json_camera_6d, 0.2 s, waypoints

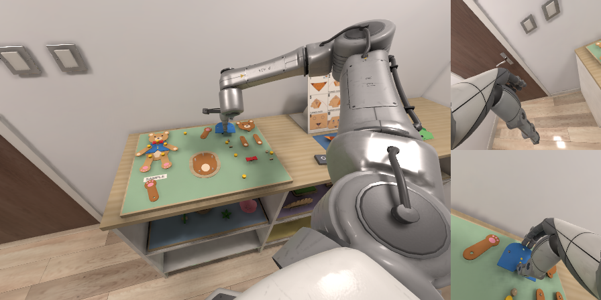R -2 -119 765, -4 59 81, 3 -81 59, 43, tips 14 22 134, 25 80 135, 7 83 135, -11 46 62. L -594 40 200, 0 74 67, 58 55 -61, 104, tips 9 10 133, 25 -112 135, 6 -113 135, -11 -113 131. Base. Head -35 42. Camera 500, 0 -74 -67
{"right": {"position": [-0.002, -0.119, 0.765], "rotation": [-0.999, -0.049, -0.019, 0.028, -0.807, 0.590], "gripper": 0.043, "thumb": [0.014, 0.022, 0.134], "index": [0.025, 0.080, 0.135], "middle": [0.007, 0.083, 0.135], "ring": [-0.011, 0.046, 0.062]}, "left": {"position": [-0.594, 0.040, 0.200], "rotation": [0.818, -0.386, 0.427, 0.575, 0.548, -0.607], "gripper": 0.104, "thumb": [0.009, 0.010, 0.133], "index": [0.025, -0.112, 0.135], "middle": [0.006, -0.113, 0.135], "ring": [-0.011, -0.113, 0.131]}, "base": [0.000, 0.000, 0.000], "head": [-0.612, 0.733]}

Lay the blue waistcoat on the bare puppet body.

{"right": {"position": [-0.050, -0.065, 0.691], "rotation": [-0.996, 0.045, -0.071, -0.081, -0.736, 0.673], "gripper": 0.029, "thumb": [0.014, 0.025, 0.133], "index": [0.025, 0.080, 0.135], "middle": [0.007, 0.079, 0.135], "ring": [-0.011, 0.046, 0.062]}, "left": {"position": [-0.594, 0.040, 0.200], "rotation": [0.818, -0.386, 0.427, 0.576, 0.549, -0.606], "gripper": 0.104, "thumb": [0.009, 0.010, 0.133], "index": [0.025, -0.112, 0.135], "middle": [0.006, -0.113, 0.135], "ring": [-0.011, -0.113, 0.131]}, "base": [0.000, 0.000, 0.000], "head": [-0.611, 0.733]}
